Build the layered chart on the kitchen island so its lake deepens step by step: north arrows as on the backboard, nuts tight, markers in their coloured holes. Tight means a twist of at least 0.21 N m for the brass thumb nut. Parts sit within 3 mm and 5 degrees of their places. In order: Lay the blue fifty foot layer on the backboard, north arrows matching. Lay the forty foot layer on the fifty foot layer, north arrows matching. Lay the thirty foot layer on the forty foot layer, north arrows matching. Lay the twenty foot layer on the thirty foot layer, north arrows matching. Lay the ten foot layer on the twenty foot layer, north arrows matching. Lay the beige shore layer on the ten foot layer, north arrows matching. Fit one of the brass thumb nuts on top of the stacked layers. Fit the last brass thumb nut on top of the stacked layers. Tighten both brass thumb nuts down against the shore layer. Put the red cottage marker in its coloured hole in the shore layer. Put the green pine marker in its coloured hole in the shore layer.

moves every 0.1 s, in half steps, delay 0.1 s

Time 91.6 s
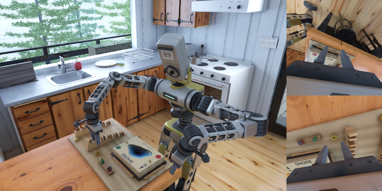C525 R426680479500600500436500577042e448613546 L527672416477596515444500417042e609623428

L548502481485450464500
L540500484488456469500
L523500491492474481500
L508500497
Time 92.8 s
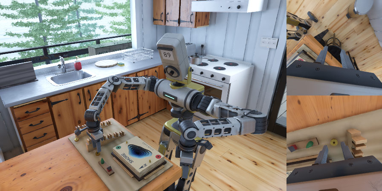C525 R426694479500600500436500577042e447619545 L537672412500600500477500403042e608621427

R500536500
R498530501
R500516500
R500506500
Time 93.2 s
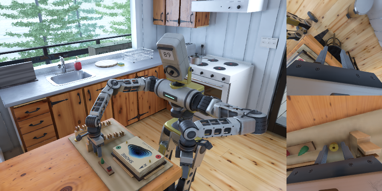C525 R426702479500600500436500577042e445625545 L537672413499600500477500403042e608620427

hold
hold
R500498500500500500460
R500498500500500500460
R500500500500500500468
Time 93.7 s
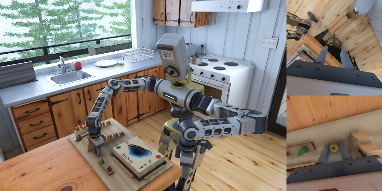C525 R426702479500600500436500577027e445626545 L537672413500600500477500403042e608620427

hold
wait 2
R500474500
R500448500
R500424500
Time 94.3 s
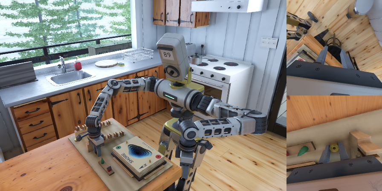C525 R426700479500600500436500577027e445625545 L537672412500600500477500403042e608620427

R502414499
R502420499
R500438500
R500468500
